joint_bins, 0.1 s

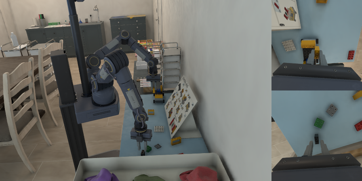R joints 79 36 14 118 -64 17 -64, 190 -494 65, 0 0 -100, 82 -57 0, 25. L joints 8 63 29 88 -60 55 -67, 513 92 127, 0 0 -100, -87 49 0, 15. Torso joints 588. Base. Camera -108 -1428 883, 26 87 -42, 94 -32 -7

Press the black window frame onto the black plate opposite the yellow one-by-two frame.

128 128 128 128 128 128 128 59 128 133 128 111 132 135 120 18 128 128 128 128
